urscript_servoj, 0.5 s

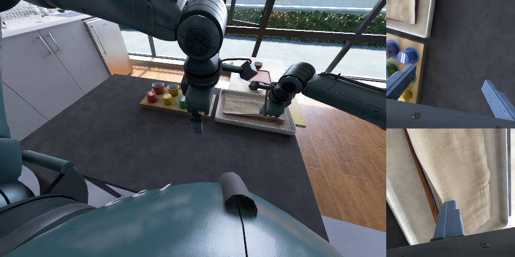R joints 84 38 -86 96 64 -77 -30, 573 -158 819, 43 1 -90, 90 -1 43, 0. L joints 128 27 -107 120 104 -74 -2, 383 61 933, 28 -1 -96, -96 0 -28, 110. Torso joints 252. Base. Head 14 49. Camera 105 20 1177, 64 16 -75, 25 -97 0
servoj([1.4736, 0.6582, -1.5019, 1.6705, 1.1172, -1.3480, -0.5182]) # right
rq_move(255) # right
servoj([2.2352, 0.4685, -1.8739, 2.1008, 1.8091, -1.2917, -0.0262]) # left
rq_move(0) # left
set_torso([0.252])
set_base([0.000, 0.000, 0.0000])
set_head([0.2503, 0.8498])

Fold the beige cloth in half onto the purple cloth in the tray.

servoj([1.4730, 0.6597, -1.5294, 1.6711, 1.1077, -1.3199, -0.5054]) # right
servoj([2.2472, 0.4929, -1.8568, 2.1139, 1.8605, -1.3183, -0.0461]) # left
set_head([0.2525, 0.8491])
